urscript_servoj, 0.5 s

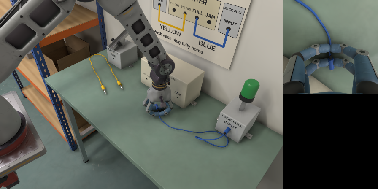R joints 16 49 102 0 29 -167, 814 -154 -3, 0 0 -100, -88 48 0, 0, tips 19 -7 130, 18 5 130, -18 12 129, -18 -12 129. Torso joints 430. Camera 376 -625 693, 44 59 -68, 79 -61 -1
servoj([0.2773, 0.8548, 1.7785, -0.0028, 0.5125, -2.9192])
rq_move(255)
set_thumb([0.019, -0.007, 0.130])
set_index([0.018, 0.005, 0.130])
set_middle([-0.018, 0.012, 0.129])
set_ring([-0.018, -0.012, 0.129])
set_torso([0.430])

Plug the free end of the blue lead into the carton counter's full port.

servoj([0.2767, 0.8021, 1.7849, -0.0018, 0.5586, -2.8932])
set_thumb([0.019, 0.006, 0.120])
set_index([0.018, -0.016, 0.114])
set_middle([-0.018, -0.007, 0.116])
set_ring([-0.018, 0.008, 0.116])
